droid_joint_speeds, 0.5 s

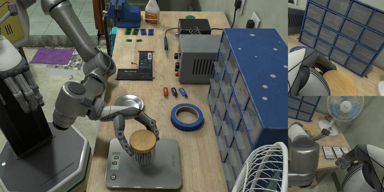R joints 101 52 -71 119 -106 89 -91, 514 -50 253, 0 0 -100, 100 0 0, 104, tips 9 -10 133, 25 112 135, 7 113 135, -11 113 131. L joints 42 13 -42 89 -25 -99 143, 761 129 105, 83 -10 -55, -12 -99 0, 65, tips 12 -9 134, 25 -89 135, 6 -91 136, -12 -89 131. Torso joints 729. Camera 1076 -169 697, -53 50 -69, 69 72 0

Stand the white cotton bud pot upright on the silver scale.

[0.00, 0.00, 0.00, 0.00, 0.00, 0.00, 0.00, 0.00, 0.000, 0.000, 0.000, 0.000, 0.000, 0.000, 0.000, 0.000, 0.000, 0.000, 0.000, 0.000, -0.02, -0.01, 0.00, -0.02, 0.00, 0.01, 0.00, 0.51, 0.000, 0.000, 0.000, 0.000, 0.000, 0.000, 0.000, 0.000, 0.000, 0.000, 0.000, 0.000, 0.000]
